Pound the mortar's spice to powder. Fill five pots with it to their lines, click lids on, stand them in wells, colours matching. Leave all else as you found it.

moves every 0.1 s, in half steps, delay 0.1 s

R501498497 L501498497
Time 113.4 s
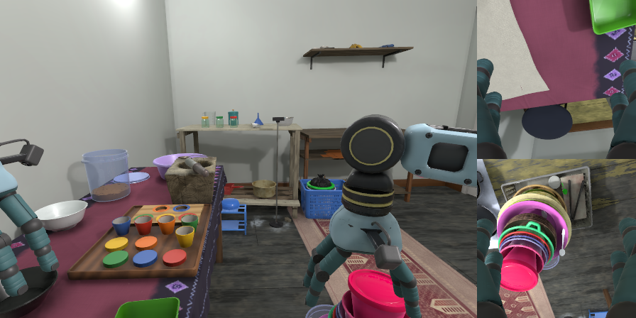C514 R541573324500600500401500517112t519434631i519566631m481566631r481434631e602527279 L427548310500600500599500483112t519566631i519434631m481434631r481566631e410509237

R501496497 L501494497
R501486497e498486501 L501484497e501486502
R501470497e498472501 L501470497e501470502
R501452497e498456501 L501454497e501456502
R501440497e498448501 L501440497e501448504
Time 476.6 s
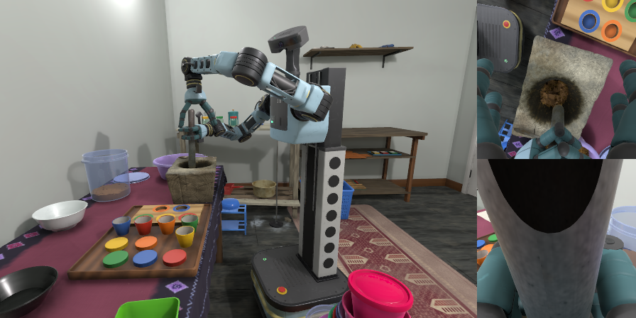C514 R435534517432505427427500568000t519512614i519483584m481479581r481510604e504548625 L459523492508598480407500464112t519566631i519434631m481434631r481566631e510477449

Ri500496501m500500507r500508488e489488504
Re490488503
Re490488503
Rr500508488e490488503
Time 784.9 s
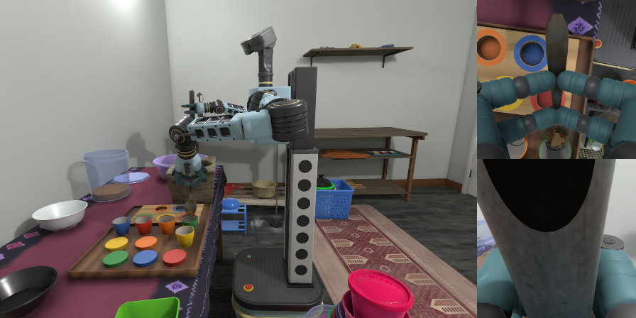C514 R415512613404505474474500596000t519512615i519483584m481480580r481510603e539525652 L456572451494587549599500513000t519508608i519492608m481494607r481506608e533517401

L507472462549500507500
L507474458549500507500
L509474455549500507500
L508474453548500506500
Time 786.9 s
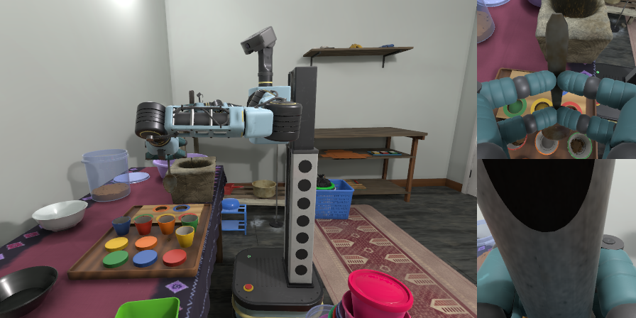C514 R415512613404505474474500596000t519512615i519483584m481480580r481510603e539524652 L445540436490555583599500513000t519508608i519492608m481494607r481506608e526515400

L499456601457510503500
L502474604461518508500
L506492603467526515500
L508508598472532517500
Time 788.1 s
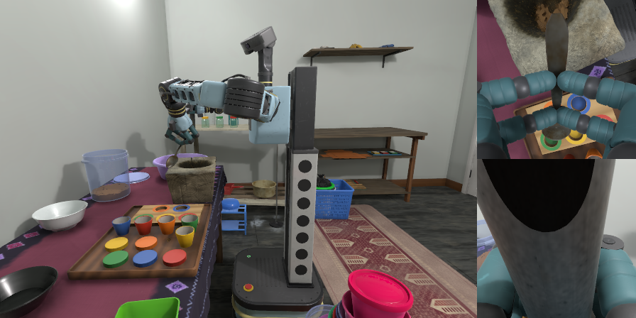C514 R415512613404505474474500596000t519512615i519483584m481480580r481510603e539525652 L447542484500589546589520460000t519508608i519492608m481494607r481506608e500500404

L513522592477536520500
L514522594477538520500
L514520594477536520500
L514520594477536520500
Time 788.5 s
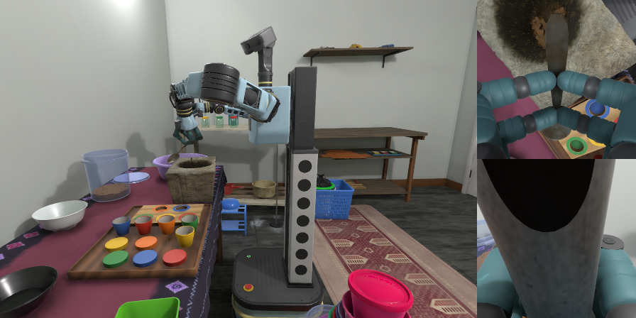C514 R415512613404505474474500596000t519512615i519483584m481480580r481510603e539525652 L449546500499595532576522439000t519508608i519492608m481494607r481506608e485491414

L514520594477536520500e412450600
L514522594477538520500e418450610
L515522594475538521500
L515522594475536521500
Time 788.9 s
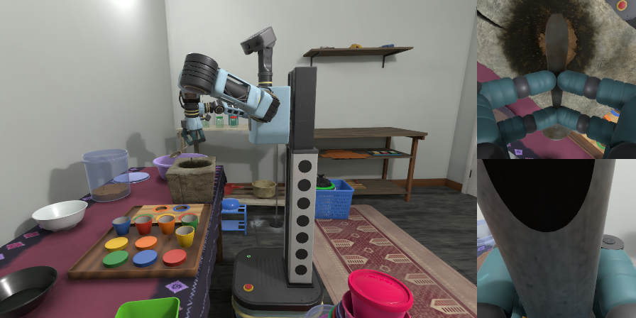C514 R415512613404505474474500596000t519512615i519483584m481480580r481510603e539525652 L450550516494598519560519422000t519508608i519492608m481494607r481506608e471483431

L514520594477536520500
L513520592477536520500
L513522592477536520500e467482639
L514522594477538520500e479486643
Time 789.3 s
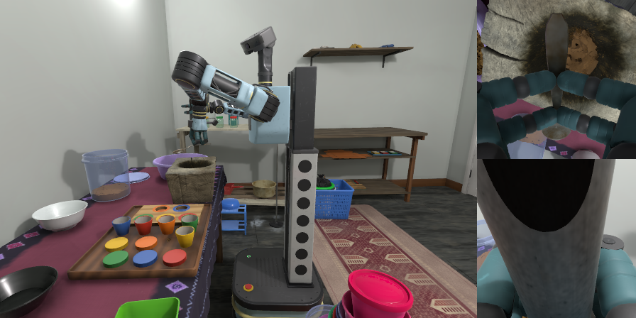C514 R415512613404505474474500596000t519512615i519483584m481480580r481510603e539525652 L452554531486599507540513409000t519508608i519492608m481494607r481506608e462479453

L515526592477536520500
L513544586478534517500
L512562576480530517500
L508576552487522513500
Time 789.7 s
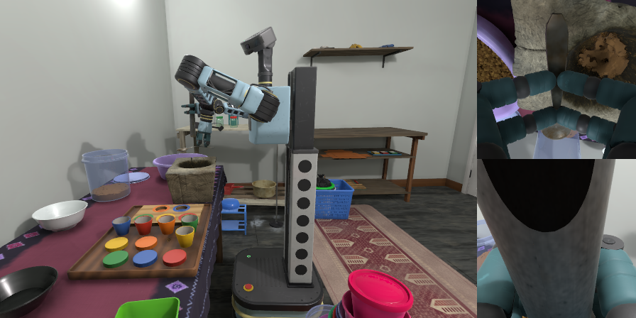C514 R415512613404505474474500596000t519512615i519483584m481480580r481510603e539525652 L453560546477597498521503402000t519508608i519492608m481494607r481506608e460480475

L505574528
L503554510
L502528499501502502500
hold
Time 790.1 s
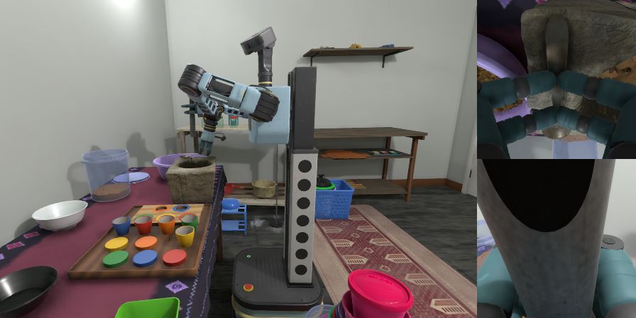C514 R415512613404505474474500596000t519512615i519483584m481480580r481510603e539525652 L454570550474596496516501401000t519508608i519492608m481494607r481506608e459484483

hold
hold
Lt500497499r500496497
Lt500501500i500501499m500499499r500500499
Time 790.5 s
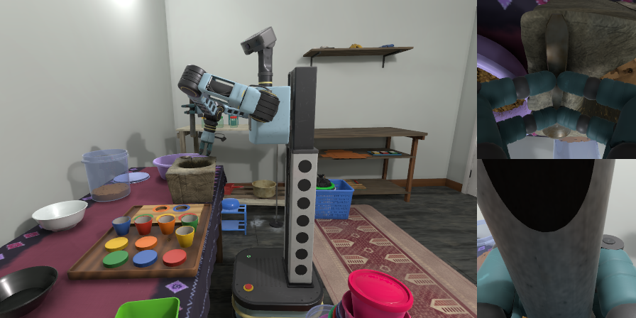C514 R415512613404505474474500596000t519512615i519483584m481480580r481510603e539525652 L454570550474596497515501401000t519508607i519492608m481494607r481506608e459484483

Lt500508501i500493501m500490501r500509501
Lt500513502i500487502m500485502r500515502
Lt500514502i500486502m500486502r500514501
Lt500509501i500489501
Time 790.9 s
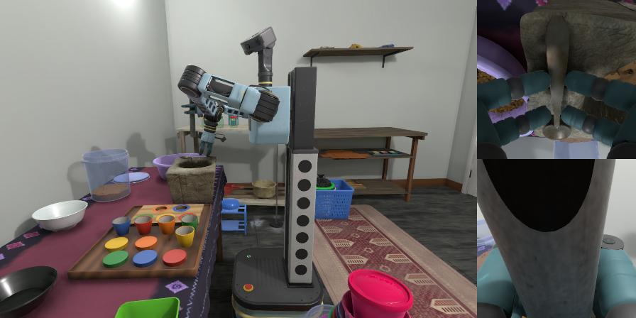C514 R415512613404505474474500596000t519512615i519483584m481480580r481510603e539525652 L454571550474596497515501401020t519519609i519483609m481483609r481517609e459485483

Lt500503500i500495500
Lm500498500
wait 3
L505476496500500494500e503490495
L508452498501500489500
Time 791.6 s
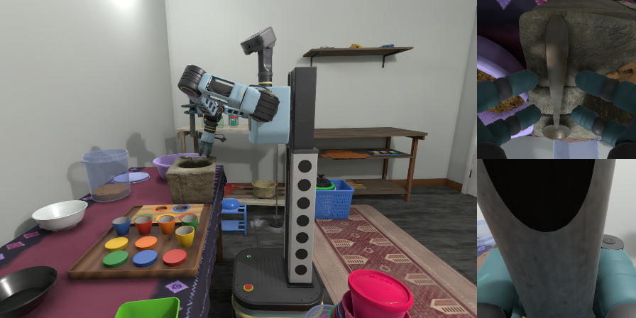C514 R415512613404505474474500596000t519512615i519483584m481480580r481510603e539525652 L454571550473596496515500401028t519522609i519478609m481478609r481522609e459484483

L510432499503500484500
L512430498503500484500
L508448498503500489500
hold
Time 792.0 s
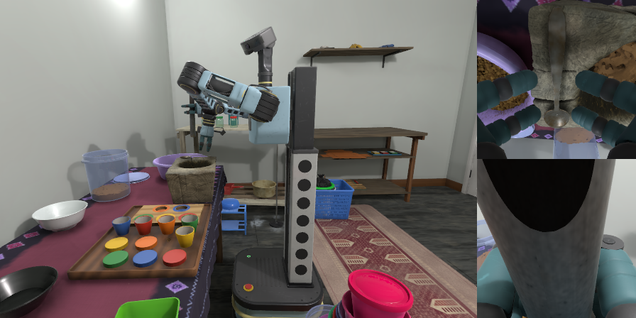C514 R415512613404505474474500596000t519512615i519483584m481480580r481510603e539525652 L455561550481598498515501401028t519522609i519478609m481478609r481522609e460481478

hold
hold
hold
L505498496500500500500
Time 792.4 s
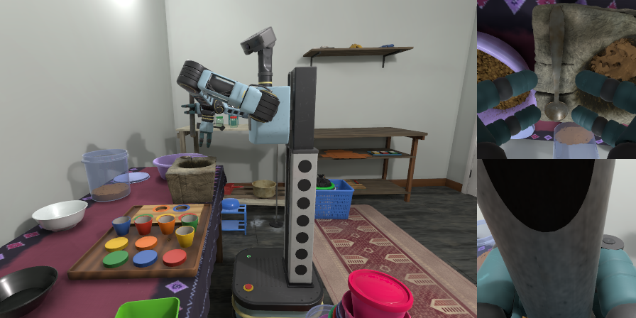C514 R415512613404505474474500596000t519512615i519483584m481480580r481510603e539525652 L455559550483599498515500401028t519522609i519478609m481478609r481522609e460481478

L508516498t500499500i500502500m500502499r500498500
L516546499500498500500t500497499i500504498m500505498r500495498
L517570501500496500500t500499499i500501499m500502499r500498499e494526527
L513576500t500500501i500500501m500500501r500501500
L506560498t500501501i500499501m500498501r500502501
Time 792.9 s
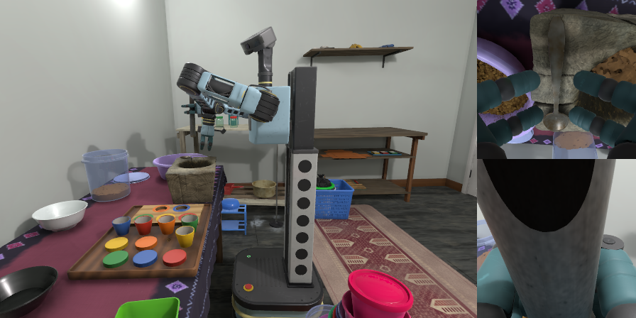C514 R415512613404505474474500596000t519512615i519483584m481480580r481510603e539525652 L457566550483599497517500401024t519520608i519480608m481481608r481519608e459485481

L503536497
hold
hold
hold
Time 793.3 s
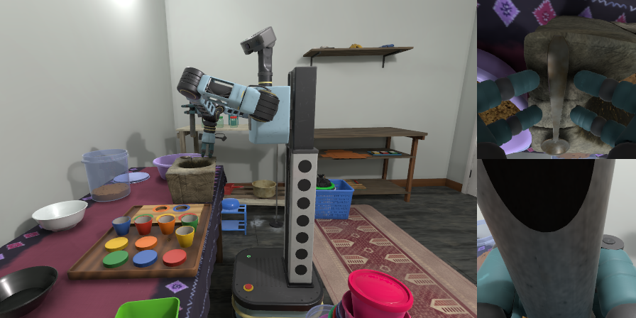C514 R415512613404505474474500596000t519512615i519483584m481480580r481510603e539525652 L457572550484599497517500401026t519521608i519479608m481479609r481520609e458487482

Lt500500501i500500501
Lt500496501i500504501m500505500r500495500
L503500497
L503498497t500496501i500504501m500505500
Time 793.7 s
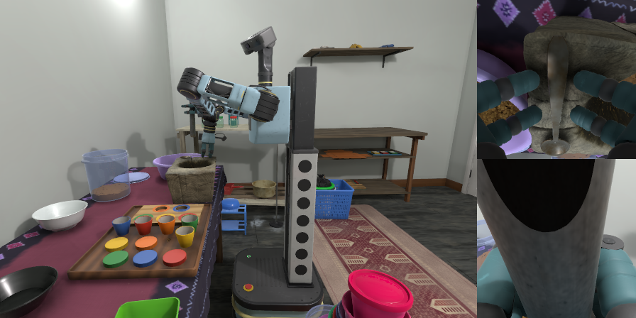C514 R415512613404505474474500596000t519512615i519483584m481480580r481510603e539525652 L457572550484599497517500401023t519519608i519480608m481481609r481519609e458487482

L501496497t500496500i500504500m500505500r500495500
Lt500495500i500505500m500505500r500495500
Lt500495500i500505500m500505500r500495500
Lt500495500i500505500m500505500r500495500
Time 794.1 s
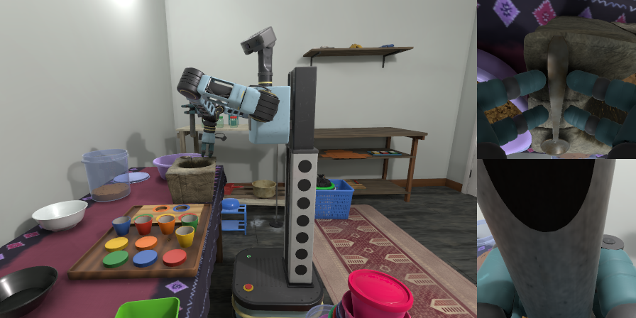C514 R415512613404505474474500596000t519512615i519483584m481480580r481510603e539525652 L457572550484599497517500401012t519514609i519485609m481487609r481513609e458487482

Lt500500501i500500501m500505500r500495500
Lt500501500i500499500m500500499r500495500
Lt500499499i500502499m500502499r500499499
L503500497t500496497i500505496m500504496r500498497
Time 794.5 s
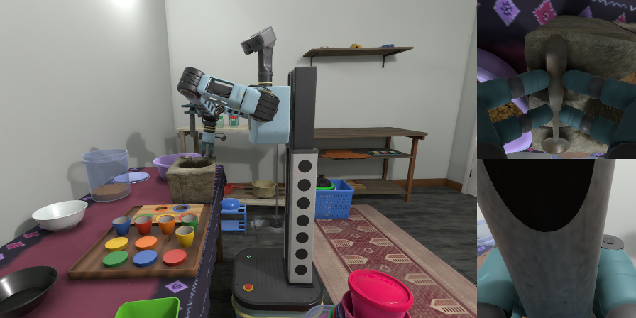C514 R415512613404505474474500596000t519512615i519483584m481480580r481510603e539525652 L457572550483599497517500401011t519513609i519486610m481489610r481509610e458486482

Lt500496498i500505497m500505497r500497497
hold
Li500503499
Lt500499500m500502499r500498499
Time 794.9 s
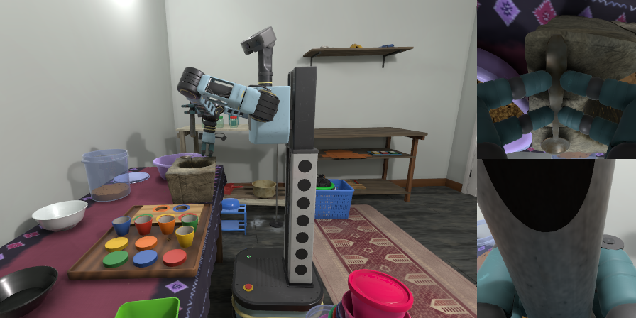C514 R415512613404505474474500596000t519512615i519483584m481480580r481510603e539525652 L457571550483599497517500401004t519510608i519489607m481491608r481508607e458486482

hold
Lt500498499i500503499m500502499r500498499
L501498497m500503499
L503490497i500504498r500497498
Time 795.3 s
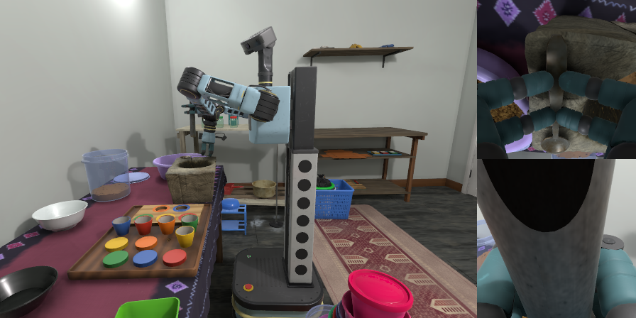C514 R415512613404505474474500596000t519512615i519483584m481480580r481510603e539525652 L457571550483599497517500401003t519509607i519490607m481492607r481507607e458486482

L503480497t500497499i500505498m500504498r500496498
L503472497
L503462497
L503448495
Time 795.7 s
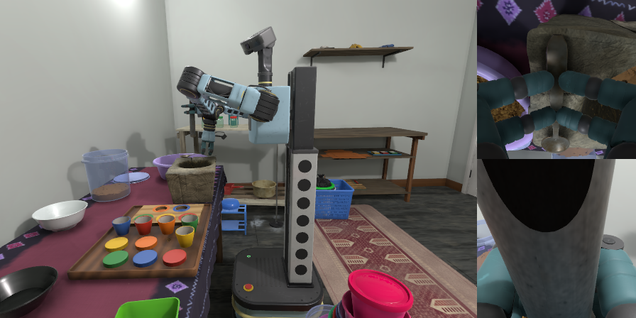C514 R415512613404505474474500596000t519512615i519483584m481480580r481510603e539525652 L457569550483599497517500401003t519509608i519490608m481492608r481507607e459485481

L503448497
L503464497
hold
hold
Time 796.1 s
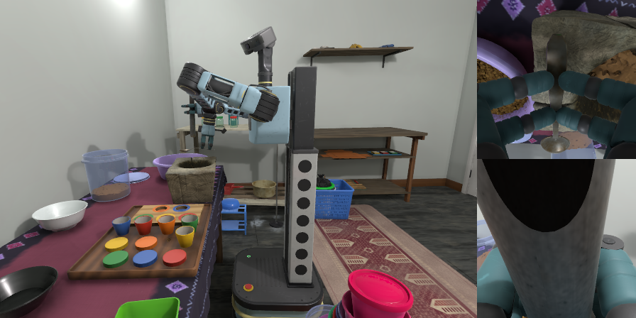C514 R415512613404505474474500596000t519512615i519483584m481480580r481510603e539525652 L457562550483599497517500401003t519509608i519490608m481492608r481507608e459482479

hold
hold
L503488495508488491500
L502480493513476483500e495502470
L501472491520466477500
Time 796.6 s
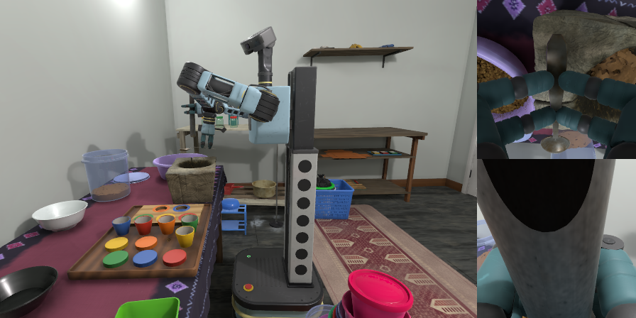C514 R415512613404505474474500596000t519512615i519483584m481480580r481510603e539525652 L457561550486599499520501402003t519509608i519490608m481492608r481507608e459483477

L499470492522464476500
L499470492522464476500
L501470491521464474500
L501470491523462474500
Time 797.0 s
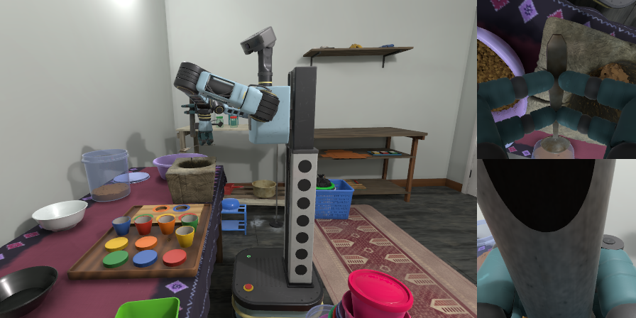C514 R415512613404505474474500596000t519512615i519483584m481480580r481510603e539525652 L457556550499600509540509409003t519509608i519490608m481492608r481507608e458484469

L501470491523462474500
L501470491521462474500
L501470491521462474500
L501470491521464474500e504512453
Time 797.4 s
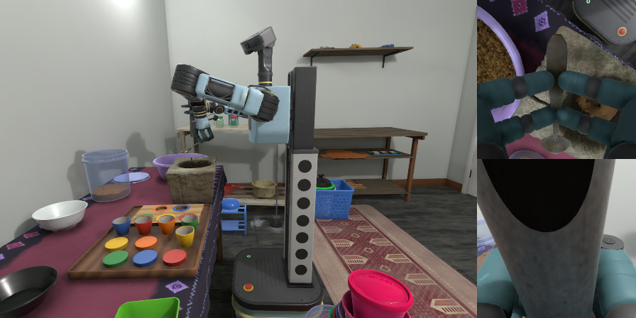C514 R415512613404505474473500596000t519512615i519483584m481480580r481510603e539525652 L457551549510597522560512421003t519509608i519490608m481492608r481507608e457487460

L501470491523464474500
L501470491523464474500
L503470491521462474500
L503470491521462474500
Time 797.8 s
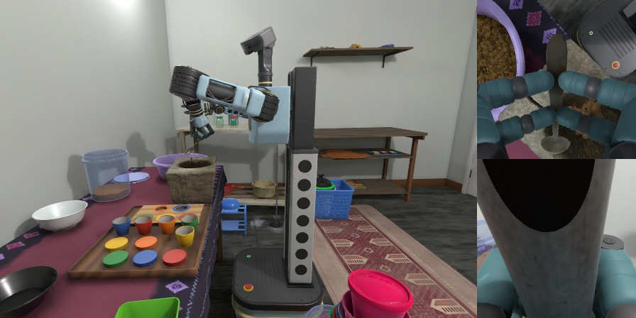C514 R415512613404505474474500596000t519512615i519483584m481480580r481510603e539525652 L457546549518591537577510437003t519509608i519490608m481492608r481507608e459489451

L503470491522462476500
L503472489526464475500
L500478487527468474500
L498486482531474473500
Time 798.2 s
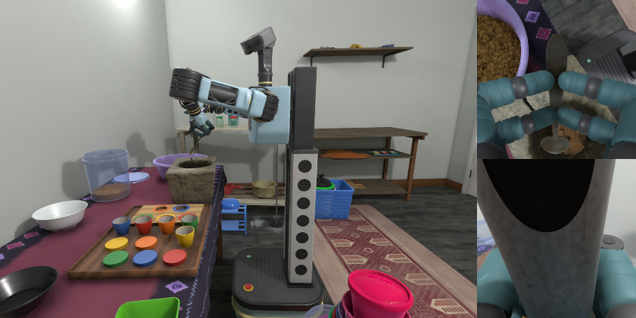C514 R415512613404505474473500596000t519512615i519483584m481480580r481510603e539525652 L457542548521582553590505456003t519509608i519490608m481492608r481507608e461493442

L497494478536482476500
L495504472541490478500e525570435
L495512470546496481500e531580433
L494516468547498483500
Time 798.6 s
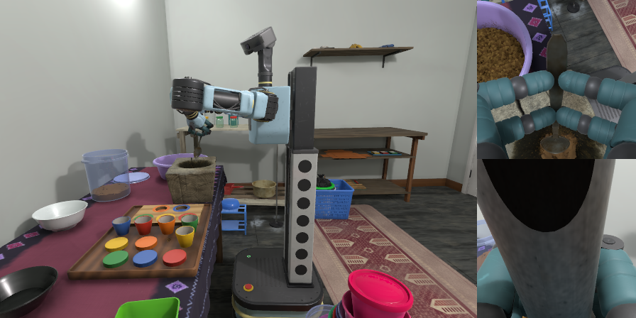C514 R415512613404505474473500596000t519512615i519483584m481480580r481510603e539525652 L456541545525566571594500466003t519509608i519490608m481492608r481507608e465503431

L494522468547498483500
L495540472543500484500
L497560478540500487500
L498582486525500492500
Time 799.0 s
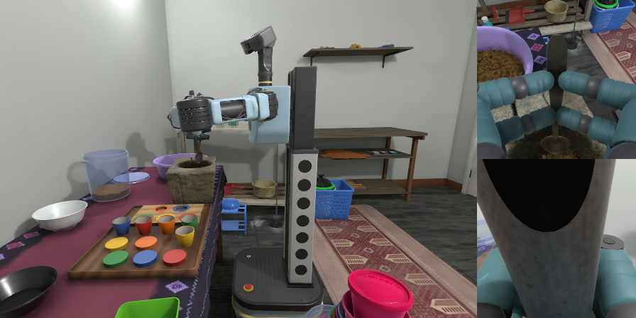C514 R415512613404505474473500596000t519512615i519483584m481480580r481510603e540524652 L455545541530543585594500466003t519509608i519490608m481492608r481507608e471518424

L503594495508500498500
L504588501487500504500
L508572506470500512500e476484523
L507556510459500515500e462454531
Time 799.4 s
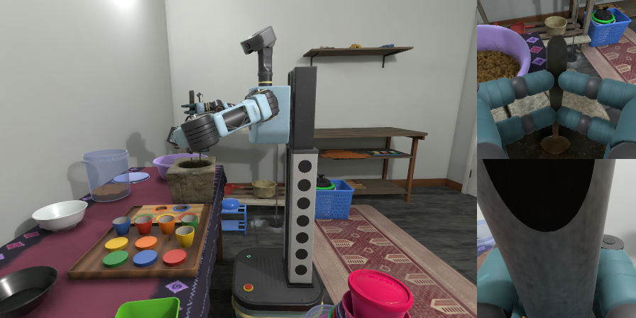C514 R415512613404505474474500596000t519512615i519483584m481480580r481510603e540524652 L454559541531539586594500466003t519509608i519490608m481492608r481507607e471525426

L509546514455500517500e454436540
L508540512453500517500
L507538508453498517500
L504530501454500519500
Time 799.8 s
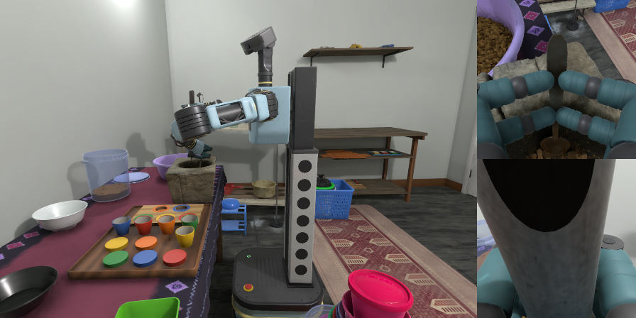C514 R415512613404505474474500596000t519512615i519483584m481480580r481510603e539525652 L455568543527563573594500466003t519509608i519490608m481492608r481507607e464514433

L502524493452500520500
L498514488452500520500
L498504486451498518500
L498496486453498517500e482426569
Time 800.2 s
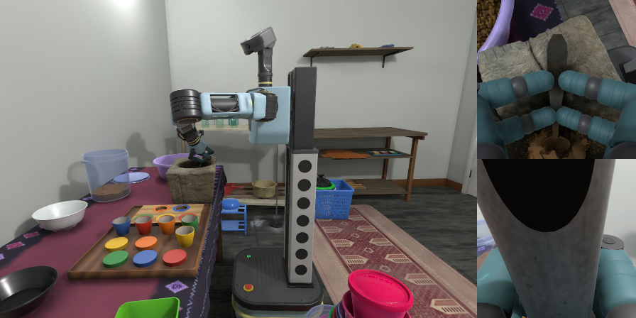C514 R415512613404505474474500596000t519512615i519483584m481480580r481510603e539525652 L455573542519582553594500466003t519509608i519490608m481492608r481507608e459502442

L498494488453500517500t500496498i500506497m500505497r500495497e486428574
L499494490453500517500
L499494492451500518500
L501492491452500520500
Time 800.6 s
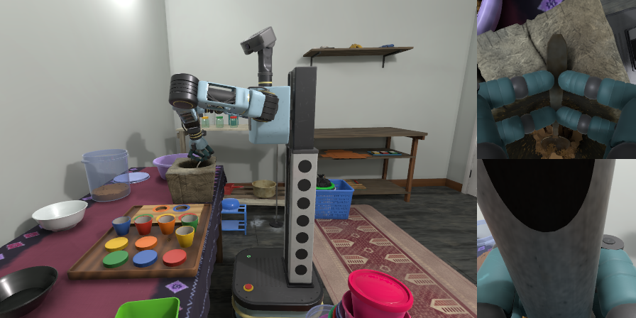C514 R415512613404505474474500596000t519512615i519483584m481480580r481510603e539525652 L454573540511595529594499467003t519509608i519490609m481492608r481507608e457491454

L503490495454500519500
L504482501454500519500
L507474508453500517500
L509458516457500516500
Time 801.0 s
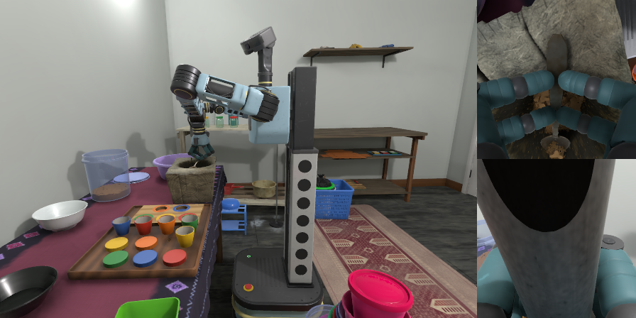C514 R415512613404505474474500596000t519512615i519483584m481480580r481510603e539525652 L454571539501600503594500467003t519509609i519490609m481492608r481507608e458485469

L512448519464500514500
L511458515478500509500
L509474508e513484534
L506490500496500501500
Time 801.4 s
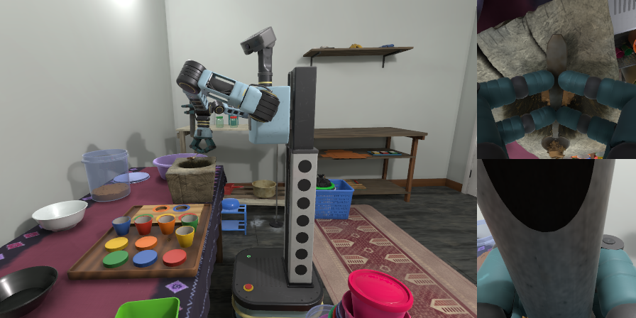C514 R415512613404505474474500596000t519512615i519483584m481480580r481510603e539525652 L455564542494598484594500467003t519509609i519490609m481492608r481507608e460480480

hold
hold
hold
hold
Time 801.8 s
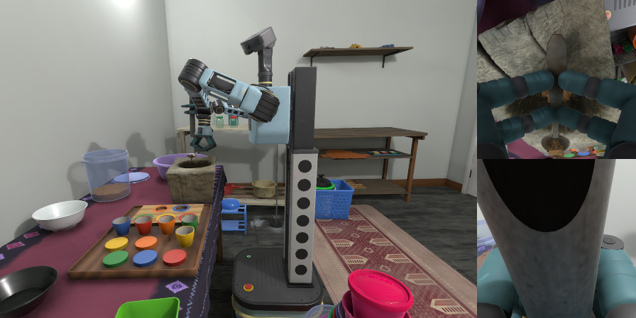C514 R415512613404505474474500596000t519512615i519483584m481480580r481510603e539525652 L455564542494598483594500467003t519509609i519490609m481492608r481507608e461480480

hold
L489500459500492500500
L477500421500484500500
L466500387500476500500
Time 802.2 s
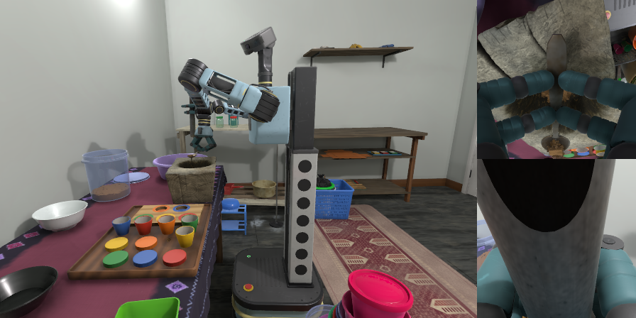C514 R415512613404505474474500596000t519512615i519483584m481480580r481510603e539525652 L454564539494598482595500469003t519509609i519490609m481492608r481507608e460479476

L460500370500472500500e504488394
L458502364500470500500e511490391
L458502362500470500500e518494391
L458502362498470501500e524500391
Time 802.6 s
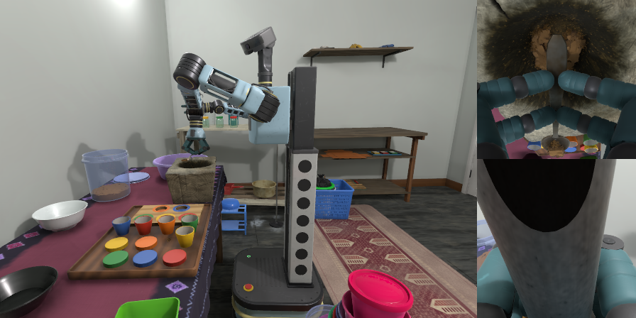C514 R415512613404505474473500596000t519512615i519483584m481480580r481510603e539525652 L447564519497598483599500484003t519509609i519490609m481492608r481507608e462478457

L458500362498470501500e529504394
L458502362498470501500
L460504362500470500500e535534392
L463514360500472500500e537558387
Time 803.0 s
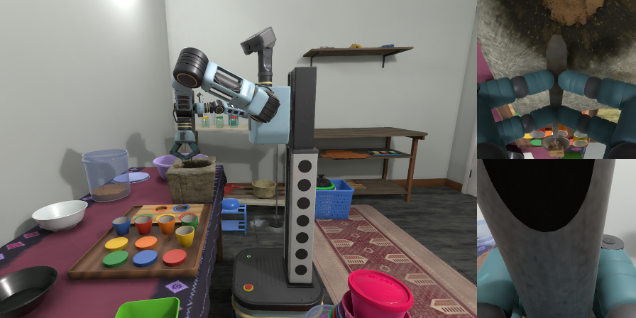C514 R415512613404505474473500596000t519512615i519483584m481480580r481510603e539525652 L440565497500598482600500500003t519509609i519490609m481492608r481507608e467479439

L470526361503474501500e545576385
L477542363504480501500e550580396
L487558370507484502500e558582406
L498570383509488503500e562574419
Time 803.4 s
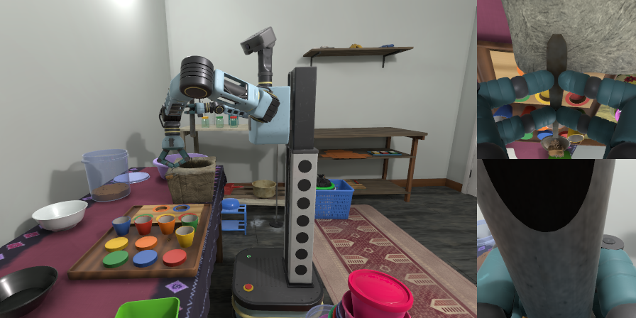C514 R415512613404505473473500596000t519512615i519483584m481480580r481510603e539525652 L434569475503599486599499514003t519509609i519490609m481492608r481507608e476492421

L507574397514492504500
L510562419520496504500
L508532445529500505500
L509502468538500509500
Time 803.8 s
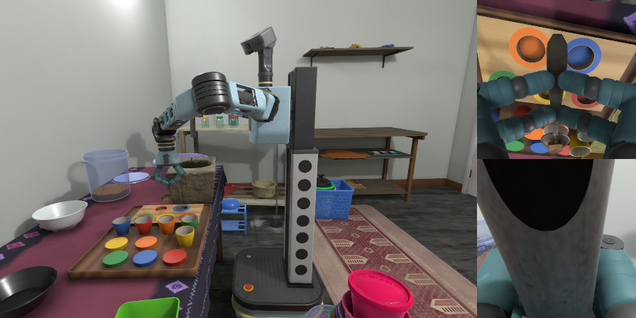C514 R415512613404505474473500596000t519512615i519483584m481480580r481510603e539525652 L435580460501600496598499518002t519509608i519491608m481492609r481507609e487501410

L508482479543500509500
L507472481545500511500
L505464477547500510500
L505462475547500510500
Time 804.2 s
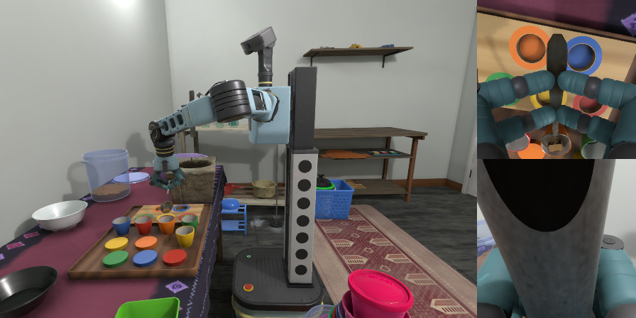C514 R415512613404505474473500596000t519512615i519483584m481480580r481510603e539525652 L435578457496598520598500518002t519509608i519491608m481492609r481507609e501506403

L507460475549500509500
L507462475549500509500
L506462473549500509500
L508464466549500509500
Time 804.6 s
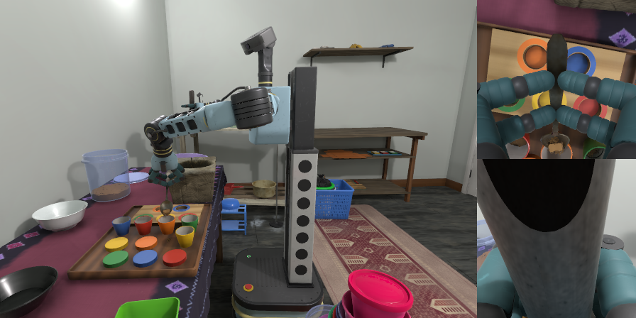C514 R415512613404505474473500596000t519512615i519483584m481480580r481510603e539525652 L436571454491588546598500518002t519509608i519491608m481492609r481507609e512510401

L510468459549500507500
L512470452549500509500
L511472450549500509500
L511472450549500509500
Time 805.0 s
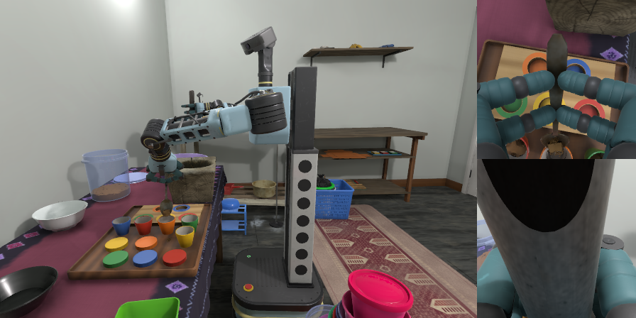C514 R415512613404505474474500596000t519512615i519483584m481480580r481510603e539525652 L437566448487572568598500518002t519509608i519491608m481492609r481507609e519512400

L510470453547500508500
L510458459538500507500
L512444467527500506500
L531422473516500503500e539518502
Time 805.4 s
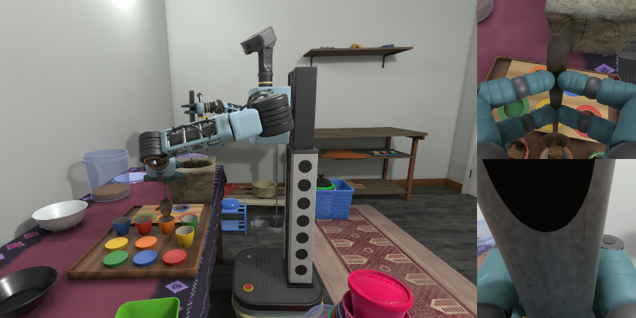C514 R415512613404505474474500596000t519512615i519483584m481480580r481510603e539525652 L438559441485552584598500518002t519509608i519491608m481492609r481507609e522513400

L552406479e563526505
L575404484e577540511
L582416488
L565444492
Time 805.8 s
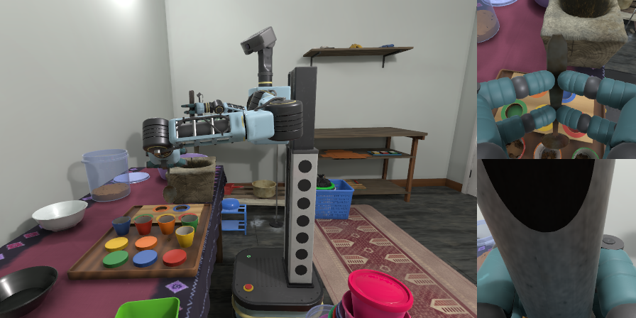C514 R415512613404505474473500596000t519512615i519483584m481480580r481510603e539524652 L446545438484548586598500519002t519509608i519491608m481492609r481507609e533518401

hold
hold
L506498498
hold
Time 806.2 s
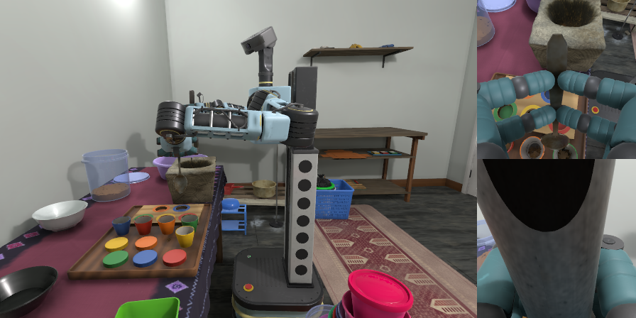C514 R415512613404505474474500596000t519512615i519483584m481480580r481510603e539524652 L452540437484548586598500518002t519509608i519491608m481492609r481507609e537520402

hold
L500478532
L496460564502502499500
L495456601503504501500
